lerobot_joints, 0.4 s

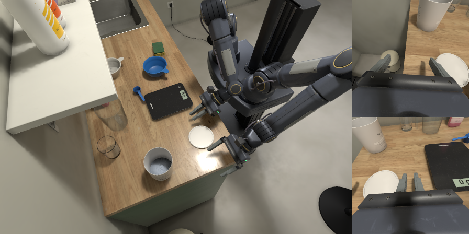R joints -54 63 15 103 79 -70 138, 405 173 45, 85 0 -53, 0 -100 1, 18. L joints -84 -20 -127 132 129 18 -6, 407 411 46, 80 0 -60, 0 -100 0, 106. Torso joints 537. Camera 615 618 851, -14 -50 -85, -93 36 -6
{"right_j1.pos": -54.0, "right_j2.pos": 63.2, "right_j3.pos": 14.9, "right_j4.pos": 103.2, "right_j5.pos": 79.4, "right_j6.pos": -69.9, "right_j7.pos": 137.6, "right_grip.pos": 16, "left_j1.pos": -83.9, "left_j2.pos": -20.5, "left_j3.pos": -126.6, "left_j4.pos": 131.6, "left_j5.pos": 129.1, "left_j6.pos": 18.0, "left_j7.pos": -6.3, "left_grip.pos": 96, "t1.pos": 536.9}

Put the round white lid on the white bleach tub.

{"right_j1.pos": -54.3, "right_j2.pos": 65.2, "right_j3.pos": 14.5, "right_j4.pos": 102.1, "right_j5.pos": 78.7, "right_j6.pos": -69.9, "right_j7.pos": 138.6, "right_grip.pos": 16, "left_j1.pos": -88.4, "left_j2.pos": -21.6, "left_j3.pos": -131.5, "left_j4.pos": 132.5, "left_j5.pos": 133.6, "left_j6.pos": 20.3, "left_j7.pos": -11.4, "left_grip.pos": 96, "t1.pos": 536.8}
